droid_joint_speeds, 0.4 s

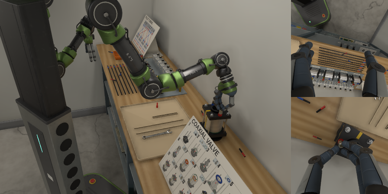R joints 35 22 88 -35 -91 -121, 485 -582 1075, 0 2 -100, 19 98 1, 4, tips 0 -9 146, 12 15 148, -12 10 149. L joints 7 -6 131 -34 -99 -135, 414 319 1123, 0 0 -100, 42 91 0, 126, tips 0 75 145, 12 -74 147, -12 -74 147. Torso joints 817. Base. Camera -518 -900 1780, 65 52 -55, 63 -78 1

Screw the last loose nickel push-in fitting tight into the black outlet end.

[-0.01, -0.04, -0.05, 0.01, 0.11, -0.01, 1.00, 0.000, 0.000, 0.000, 0.000, -0.027, -0.002, 0.000, 0.000, 0.000, 0.00, 0.00, -0.01, 0.00, 0.00, 0.00, 0.00, 0.000, 0.000, 0.000, 0.000, 0.000, 0.000, 0.000, 0.000, 0.000, 0.000, 0.000, 0.000, 0.002]
